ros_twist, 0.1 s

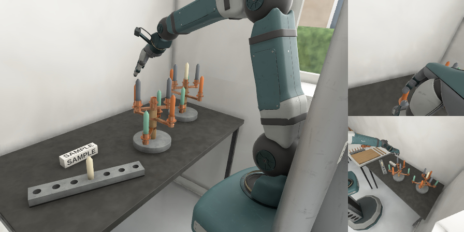R 671 20 1113, 25 39 -88, 84 -55 0, 18, tips 15 23 124, 15 70 126, 6 43 72. Base. Camera -144 509 1342, 69 -60 -40, -63 -77 7

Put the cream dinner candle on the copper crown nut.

twist: {linear: {x: -0.112, y: 0.198, z: 0.006}, angular: {x: 0.00, y: -0.01, z: 0.34}}
gripper: {position: 0.018}
thumb: {thumb_x: 0.000, thumb_y: 0.000, thumb_z: 0.000}
index: {index_x: 0.000, index_y: 0.000, index_z: 0.000}
middle: {middle_x: 0.000, middle_y: 0.000, middle_z: 0.000}
cmd_vel: {linear: {x: 0.000, y: 0.000}, angular: {z: 0.00}}
